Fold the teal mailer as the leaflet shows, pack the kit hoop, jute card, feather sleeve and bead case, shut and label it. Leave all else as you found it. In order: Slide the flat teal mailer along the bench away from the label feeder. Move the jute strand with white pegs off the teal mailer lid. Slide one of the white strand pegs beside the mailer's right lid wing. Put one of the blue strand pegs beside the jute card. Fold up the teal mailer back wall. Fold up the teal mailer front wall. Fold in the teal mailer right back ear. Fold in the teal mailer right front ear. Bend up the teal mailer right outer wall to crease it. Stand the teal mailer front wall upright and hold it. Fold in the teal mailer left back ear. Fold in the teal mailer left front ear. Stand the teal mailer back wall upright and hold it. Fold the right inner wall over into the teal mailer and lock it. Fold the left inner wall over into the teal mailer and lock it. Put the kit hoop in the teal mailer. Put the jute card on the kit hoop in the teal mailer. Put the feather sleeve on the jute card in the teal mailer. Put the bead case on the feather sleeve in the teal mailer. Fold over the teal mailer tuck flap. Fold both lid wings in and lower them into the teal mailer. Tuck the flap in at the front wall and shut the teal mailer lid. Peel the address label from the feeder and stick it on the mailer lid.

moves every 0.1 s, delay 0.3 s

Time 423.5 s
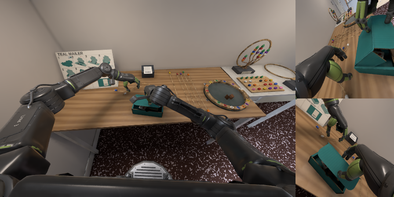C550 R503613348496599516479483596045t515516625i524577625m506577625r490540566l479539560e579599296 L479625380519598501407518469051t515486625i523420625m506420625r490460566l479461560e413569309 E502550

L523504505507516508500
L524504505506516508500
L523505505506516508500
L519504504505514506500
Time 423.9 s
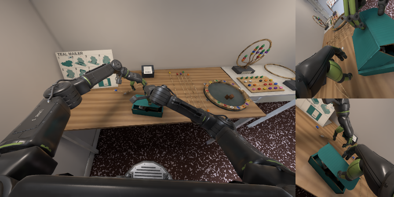C550 R503613348496599516479483596045t515516625i524577625m506577625r490540566l479539560e578599296 L488628383508599508401509494051t515486625i523420625m506420625r490460566l479461560e428569315 E502550

L510501501503507503500
hold
hold
hold
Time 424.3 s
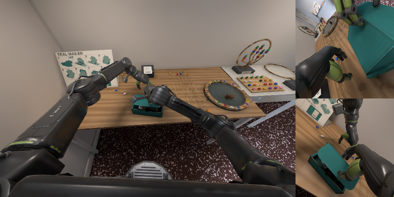C550 R503613348496599516479483596046t515516625i524577625m506577625r490540566l479539560e578599296 L495630385502599513401500513051t515486625i523420625m506420625r490460566l479461560e443568318 E502550

hold
hold
L500499498
hold
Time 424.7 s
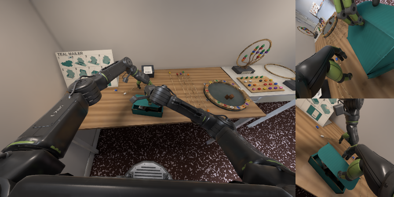C550 R503613348496599516479483596046t515516625i524577625m506577625r490540566l479539560e578599296 L495630385502599513401500513051t515486625i523420625m506420625r490460566l479461560e443568318 E502550

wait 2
L500516493
R500500500 L501533488500501500500
R500505503t501500499 L500534487
R501510507501501500500 L500523490e498510496
R502513508502501500500 L499511493e498504498
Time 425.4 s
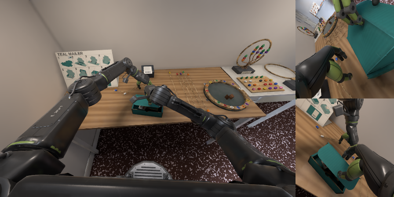C550 R503613348496599516479483596046t515516625i524577625m506577625r490540566l479539560e578599296 L495635384502599513401500513051t515486625i523420625m506420625r490460566l479461560e442572317 E502550

R502513508503500500500t500502500 Le500501499
R502513508506500501500 L500500498
R502514507507500502500t500507500i500498500m500497499r500500499l500500499
R501509504505500501500t500509500i500497500r500500497l501500498 L500499498i501500501
